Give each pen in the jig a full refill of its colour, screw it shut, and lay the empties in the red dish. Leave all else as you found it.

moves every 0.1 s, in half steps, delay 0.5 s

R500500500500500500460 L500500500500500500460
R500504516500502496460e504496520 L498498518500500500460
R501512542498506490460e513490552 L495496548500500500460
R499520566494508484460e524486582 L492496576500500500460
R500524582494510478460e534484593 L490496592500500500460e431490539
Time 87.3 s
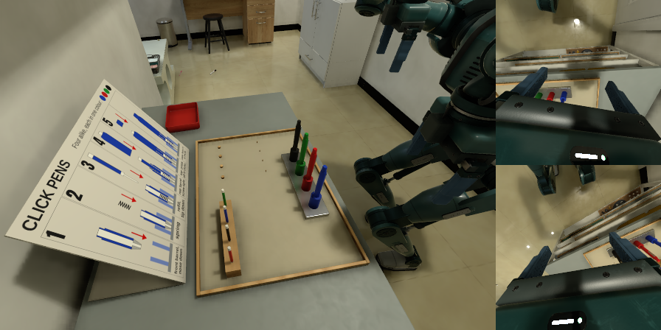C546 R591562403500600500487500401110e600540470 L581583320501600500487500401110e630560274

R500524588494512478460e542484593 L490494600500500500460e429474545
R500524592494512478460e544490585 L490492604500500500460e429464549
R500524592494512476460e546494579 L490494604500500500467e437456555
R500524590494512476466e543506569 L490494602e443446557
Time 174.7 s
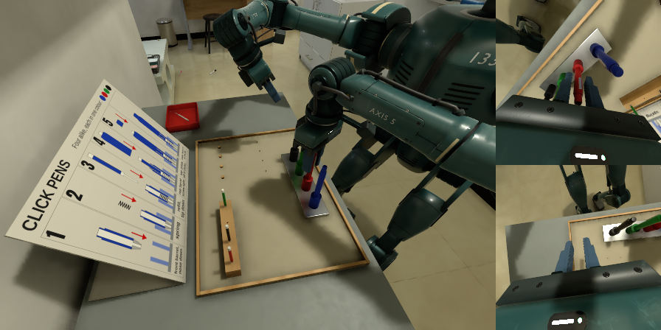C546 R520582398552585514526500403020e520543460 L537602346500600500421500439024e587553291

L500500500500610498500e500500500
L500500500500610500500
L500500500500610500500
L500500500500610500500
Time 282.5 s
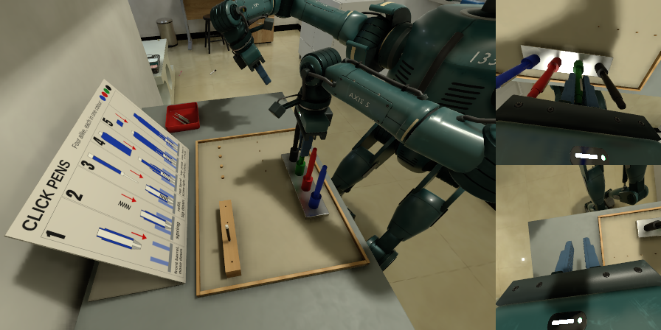C546 R515583426551585514526500403020e531540478 L535602360500600500504500600013e581554301

hold
L500500500500452500515e500494500
L500500500500406500511
L498500500500392500500e500490502
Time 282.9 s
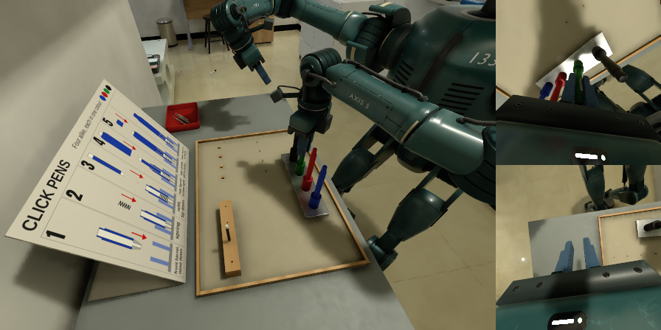C546 R515583426551585514526500403020e531540478 L535602359500600500566500575013e581555301

L498502500502390500500
L500500500502390500500
L502498500500390500500
L500500500500390500500
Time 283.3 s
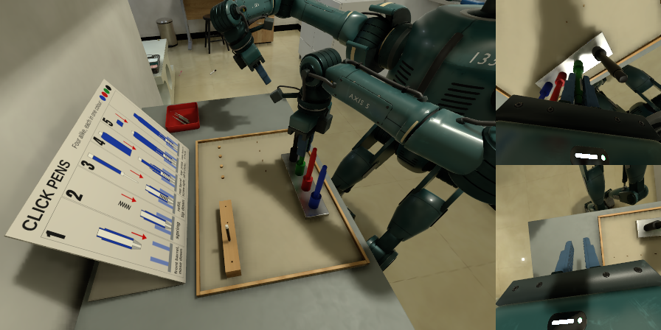C546 R515583426551585514526500403020e531540478 L535602359500600500556500583018e581554301

L500500500500390500500e502492498
L500500500500390500500
L500500500500390500500
L500500500500390500500
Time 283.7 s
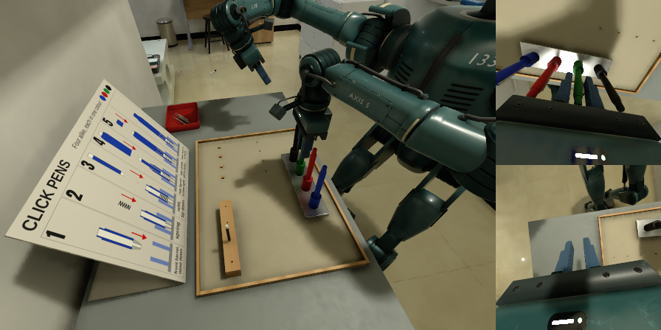C546 R515583426551585514526500403020e531540478 L535603360500600501477499597024e581554301

L500500500500390500500e502492498
L500500500500390502500
L500500500500390502500
L500500500502390500500
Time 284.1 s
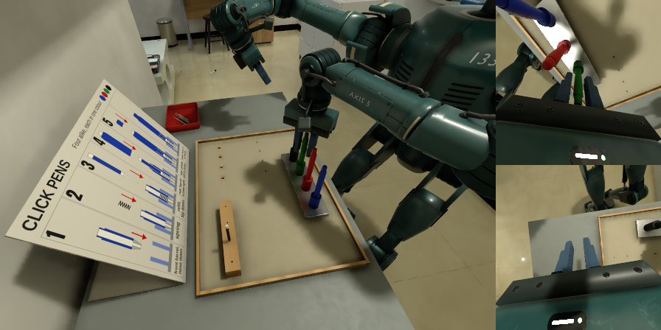C546 R515583426551585514526500403020e531540478 L535602359500600500413500549024e581553301

L500500500502390500500e502494498
L500500500502390500500
L500500500502388500500
L500500500500388500500e500494502
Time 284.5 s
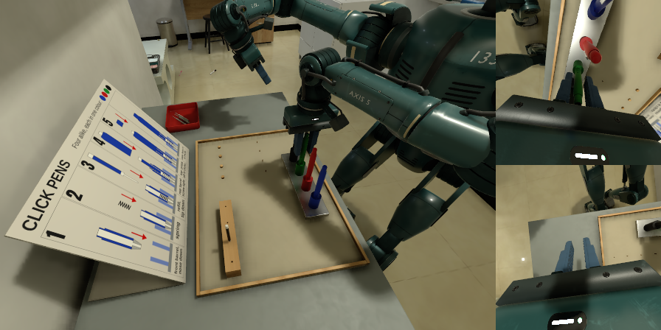C546 R515583426551585514526500403020e531540478 L535602359500600499405499468024e581552301

L500500500500390500500
L500498500502392500500
L500500500502390500500e502492498
L500500500500390500500
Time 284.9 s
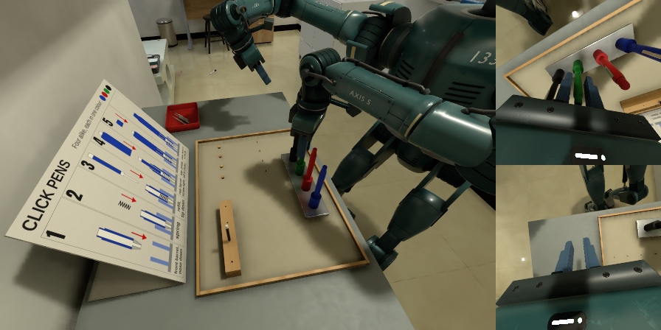C546 R515583426551585514526500403020e531540478 L535603359500600500459500409024e581551301

L500500502500388500500
L500500500500390502500e502494498
L500500500500390502500
L500500500502390500500e502488500
